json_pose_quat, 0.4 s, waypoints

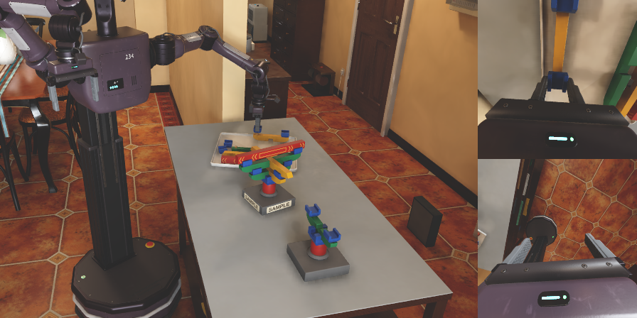R 409 -305 496, 0 1 -100, 0 -100 -1, 110. L 202 668 73, 0 1 -100, 64 -77 0, 37. Base. Camera 1642 -834 977, -64 61 -46, 68 73 2
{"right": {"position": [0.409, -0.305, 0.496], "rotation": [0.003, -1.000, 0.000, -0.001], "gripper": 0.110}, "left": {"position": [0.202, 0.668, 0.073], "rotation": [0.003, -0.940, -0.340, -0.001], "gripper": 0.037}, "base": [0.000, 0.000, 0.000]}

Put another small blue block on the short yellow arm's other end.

{"left": {"position": [0.201, 0.668, 0.070], "rotation": [0.003, -0.940, -0.341, -0.002], "gripper": 0.028}}
